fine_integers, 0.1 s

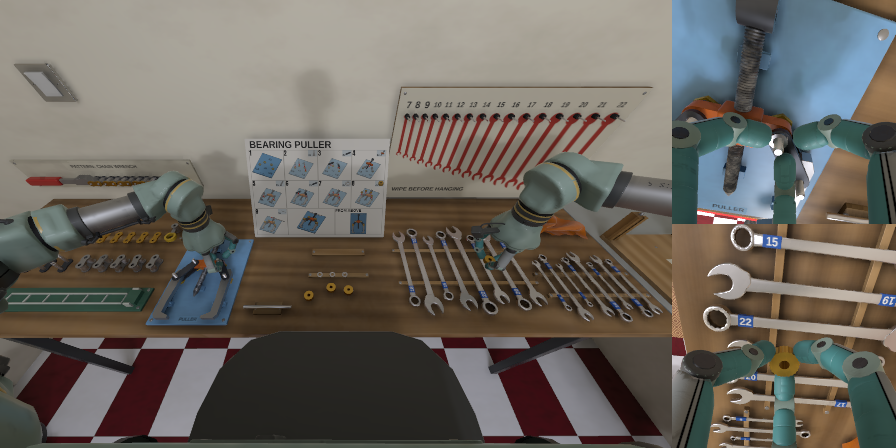R 440 -383 101, 0 0 -100, 92 -40 0, 19, tips 0 -17 146, 15 9 146, -16 10 146. L 479 326 36, -1 0 -100, 71 -70 -1, 20, tips 0 17 132, 17 -9 133, -16 -8 133. Base. Head 0 46. Camera 121 0 566, 69 0 -73, 0 -100 0
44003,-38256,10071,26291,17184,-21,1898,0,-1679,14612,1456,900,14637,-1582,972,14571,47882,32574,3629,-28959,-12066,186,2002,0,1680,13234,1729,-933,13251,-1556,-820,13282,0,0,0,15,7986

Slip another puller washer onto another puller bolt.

44009,-38244,10088,26298,17188,-8,416,-100,-380,14011,-256,-76,13637,321,-1,13476,47663,30685,7243,-28911,-12342,-53,1880,0,1651,13230,1529,-833,13251,-1456,-820,13282,4,-2,-4,19,7987
